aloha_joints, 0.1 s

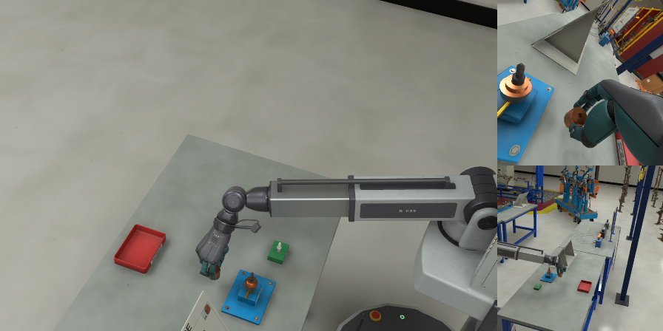R joints -25 81 200 36 -66 -72, 651 392 896, 0 0 -100, 6 100 0, 29, tips 14 26 121, 25 69 123, 6 70 123, -8 29 64, -17 31 56. Torso joints 706. Camera 158 1344 2378, 29 -66 -70, -88 -47 8
[-0.428, 1.409, 0.200, 0.622, -1.152, -1.261, 0.31, 0.014, 0.026, 0.121, 0.025, 0.069, 0.123, 0.006, 0.070, 0.123, -0.008, 0.029, 0.064, -0.017, 0.031, 0.056, 0.706]

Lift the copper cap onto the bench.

[-0.435, 1.360, 0.194, 0.613, -1.049, -1.199, 0.16, 0.017, 0.046, 0.114, 0.022, 0.059, 0.120, 0.006, 0.059, 0.118, -0.008, 0.029, 0.063, -0.016, 0.030, 0.057, 0.706]
